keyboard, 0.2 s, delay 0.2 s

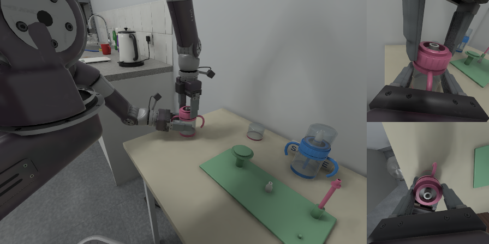R 19 290 583, 0 100 0, 54 0 -84, 68. L 18 345 583, 98 18 7, 7 0 -100, 66. Base. Camera 399, 0 51 86, 100 0 0

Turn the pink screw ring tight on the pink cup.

R> r1 e12 x6 L> x6
